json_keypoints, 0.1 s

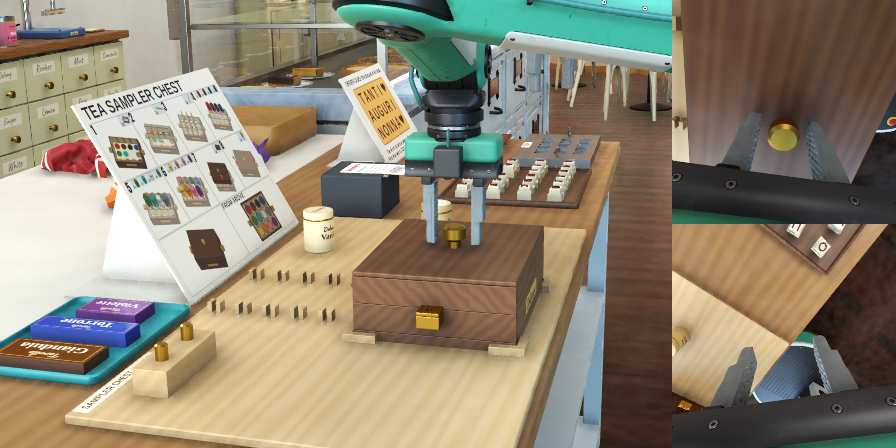R 425 -486 230, 0 0 -100, -71 -71 0, 55. L 482 4 110, 0 0 -100, -100 -1 0, 44. Base. Camera 231 1196 451, 31 -92 -26, -95 -31 -3
{"right": {"points": [424.9, -486.9, 350.3, 451.7, -459.7, 230.4, 398.7, -513.1, 230.1]}, "left": {"points": [481.8, 3.0, 230.3, 449.7, 3.4, 110.4, 513.3, 3.9, 110.2]}, "base": [0.0, 0.0, 0.000]}

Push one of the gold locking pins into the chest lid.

{"right": {"points": [424.8, -487.0, 350.2, 451.7, -459.9, 230.4, 398.6, -513.2, 230.1]}, "left": {"points": [482.8, 4.2, 242.9, 450.7, 4.5, 123.0, 514.3, 5.0, 122.9]}, "base": [-0.2, 0.0, 0.000]}
